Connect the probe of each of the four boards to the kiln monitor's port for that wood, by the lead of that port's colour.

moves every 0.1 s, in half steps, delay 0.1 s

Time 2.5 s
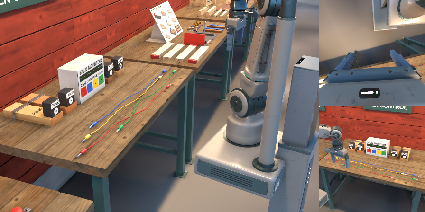C526 R583622654500600501446501416110e594558567

hold
B500500496
B500500486
B500500472
B500500457
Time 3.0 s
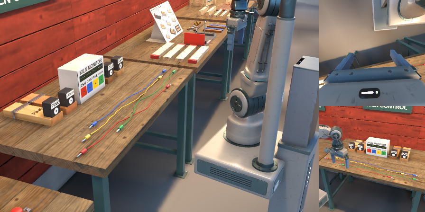C526 R584622654500600501445501417110e594558567

R501500501 B500500445
B500500434
B500500427
R501500498 B500500422
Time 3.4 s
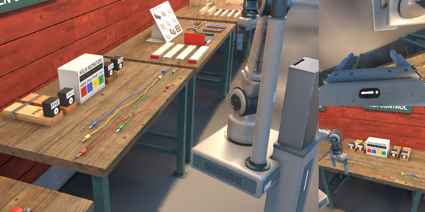C526 R598622655500600501432501427110e594558568

B500500421
B500500421
B500500424
B500500429
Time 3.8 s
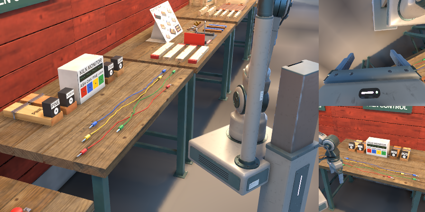C526 R618622653500600501417501444110e594558568

B500500438
B500500449
B500500462
R500500502 B500500476
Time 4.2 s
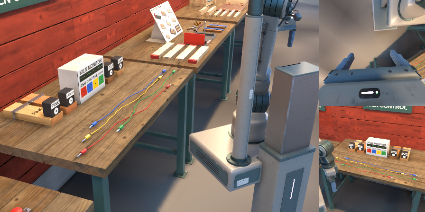C526 R632622648500600501409501458110e594558568

hold
R498500502 B506500499
B517500502
B530500502
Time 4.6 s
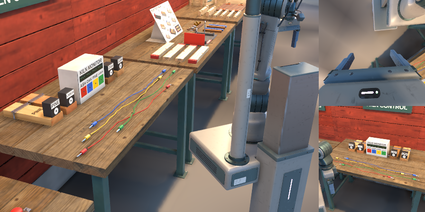C526 R633621648500600501408501461110e594558569

B541500502
B551500502
B559500502
B565500502
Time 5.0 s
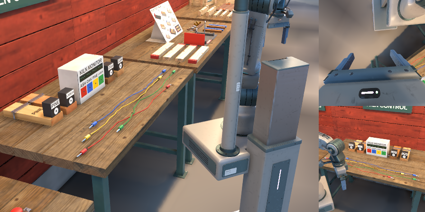C526 R626622664500600501408501461110e587558583

B568500502
B569500502
B568500502
B565500502
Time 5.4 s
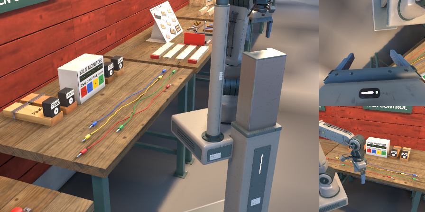C526 R614622691500600501408501460110e577558609

B559500502
B550500501
B540500501
B529500501
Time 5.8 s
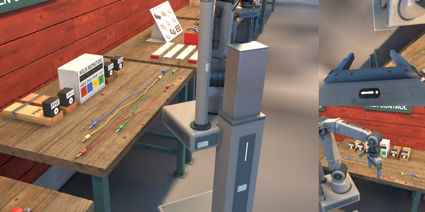C526 R604622712500600501408501460110e567558631

B518500501
B507500502
B501500512
B500500527
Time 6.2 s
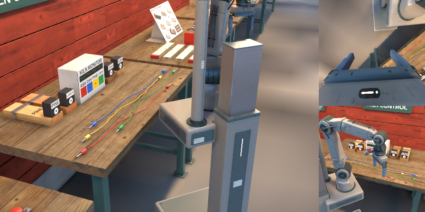C526 R601622718500600501409501459110e563558639

B503500545
B504500559
R498500501 B505500569
B505500574
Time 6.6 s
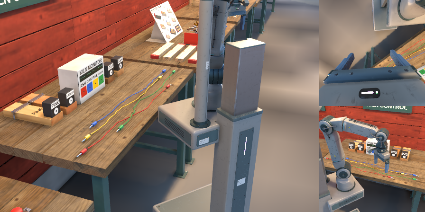C526 R590622723500600501415501448110e563558640

B506500574
B505500571
B505500564
B504500553
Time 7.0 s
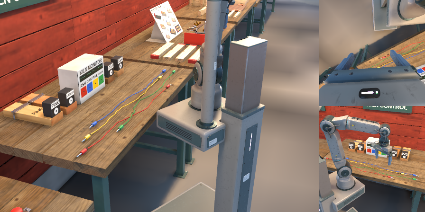C526 R571622728500600501427501431110e562558641

B503500538
B501500520
R503500500
hold
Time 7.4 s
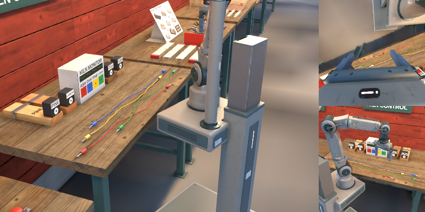C526 R562622729500600501434501425110e561558641

hold
hold
hold
hold
